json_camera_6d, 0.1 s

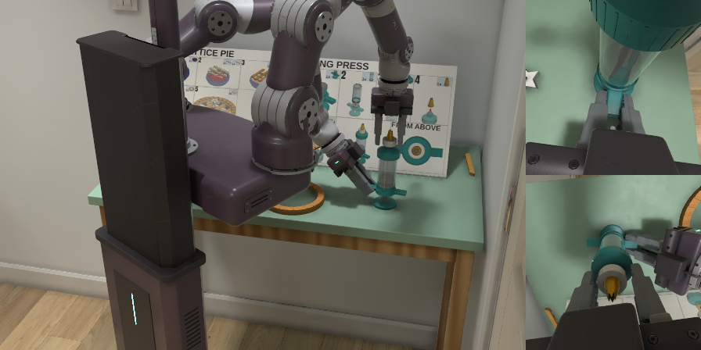R 302 -86 1636, 2 89 46, -99 -6 14, 42. L 265 31 1716, 64 76 12, -38 44 -81, 17. Base. Camera 1679, -2 -88 -47
{"right": {"position": [0.302, -0.086, 1.636], "rotation": [-0.153, 0.461, -0.874, -0.988, -0.056, 0.143], "gripper": 0.042}, "left": {"position": [0.265, 0.031, 1.716], "rotation": [0.671, -0.473, -0.571, -0.378, 0.444, -0.813], "gripper": 0.017}, "base": [0.000, 0.000, 0.000]}

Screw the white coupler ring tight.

{"right": {"position": [0.302, -0.086, 1.636], "rotation": [0.151, 0.462, -0.874, -0.988, 0.082, -0.128], "gripper": 0.042}, "left": {"position": [0.265, 0.030, 1.716], "rotation": [0.670, -0.475, -0.571, -0.377, 0.444, -0.813], "gripper": 0.000}, "base": [0.000, 0.000, 0.000]}
